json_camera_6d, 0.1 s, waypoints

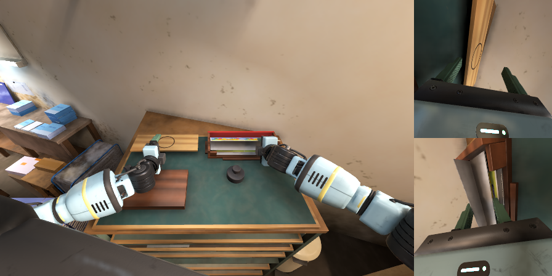R 238 33 718, -1 -17 99, 1 99 17, 44. L -207 38 697, -1 -42 91, 1 -91 -42, 90. Base. Head 15 41. Camera 1422, 0 -75 -66
{"right": {"position": [0.238, 0.033, 0.718], "rotation": [1.000, -0.006, 0.007, 0.005, 0.986, 0.168], "gripper": 0.044}, "left": {"position": [-0.207, 0.038, 0.697], "rotation": [-1.000, -0.002, -0.009, 0.006, -0.906, -0.423], "gripper": 0.090}, "base": [0.000, 0.000, 0.000], "head": [0.259, 0.720]}

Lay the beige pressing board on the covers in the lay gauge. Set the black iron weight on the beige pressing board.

{"right": {"position": [0.237, 0.049, 0.696], "rotation": [1.000, -0.006, 0.006, 0.005, 0.986, 0.166], "gripper": 0.044}, "left": {"position": [-0.206, 0.038, 0.696], "rotation": [-1.000, -0.002, -0.009, 0.006, -0.906, -0.424], "gripper": 0.090}, "base": [0.000, 0.000, 0.000], "head": [0.253, 0.719]}
